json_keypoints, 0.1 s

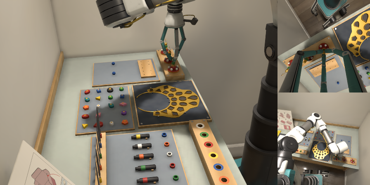R -340 -274 81, 1 0 -100, 37 -93 1, 7, tips 0 -8 199, 9 5 199, -9 5 199. Base. Camera 787 -716 658, -83 21 -53, 27 96 -4
{"arm": {"points": [-340.5, -274.0, 201.0, -344.6, -262.0, 80.9, -334.6, -286.6, 81.0], "thumb": [0.0, -8.4, 198.9], "index": [8.6, 5.4, 199.3], "middle": [-9.0, 5.4, 199.3]}, "base": [0.0, 0.0, 0.000]}

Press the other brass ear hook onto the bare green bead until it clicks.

{"arm": {"points": [-340.4, -274.0, 197.3, -343.4, -265.0, 77.3, -335.9, -283.5, 77.4], "thumb": [0.0, 3.3, 194.6], "index": [-8.2, -3.0, 192.3], "middle": [7.3, -3.6, 192.7]}}
